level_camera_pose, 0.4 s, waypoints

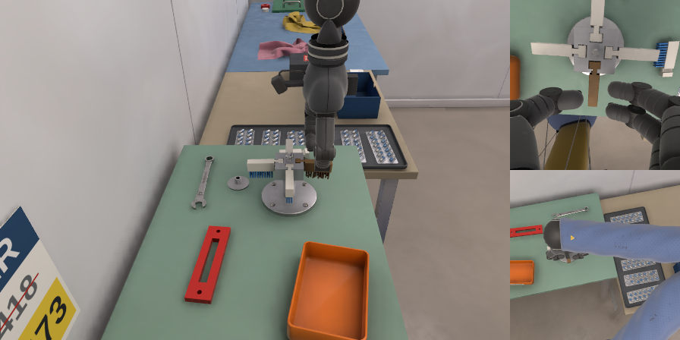R 100 380 550, -1 100 0, 8 0 100, 28, tips 0 -26 158, 15 24 160, -15 25 160. Base. Camera 1360, -3 59 80, 100 5 0
R525595387499600500508500600028t500500500i500500500m500500500 B500500500

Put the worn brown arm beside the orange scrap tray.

R525603387500600499507501600029t500499500i500499499 B500500499
